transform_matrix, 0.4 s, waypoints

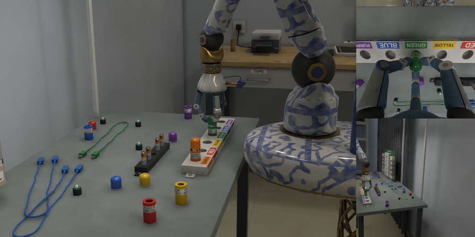R 354 -120 79, -1 -1 -100, 50 87 -1, 20, tips 0 -17 145, 15 10 145, -17 9 145. Base. Camera 61 1266 489, 27 -92 -28, -96 -28 -2
matrix: -0.865 0.501 -0.012 0.354 0.501 0.865 -0.010 -0.120 0.006 -0.015 -1.000 0.079; gripper: 0.020; thumb: 0.000 -0.017 0.145; index: 0.015 0.010 0.145; middle: -0.017 0.009 0.145
base: 0.000 0.000 0.000

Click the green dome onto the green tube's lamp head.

matrix: -0.865 0.502 -0.015 0.354 0.502 0.865 -0.009 -0.121 0.008 -0.015 -1.000 0.063; gripper: 0.022; thumb: 0.000 0.012 0.125; index: -0.021 -0.012 0.114; middle: 0.020 -0.012 0.115
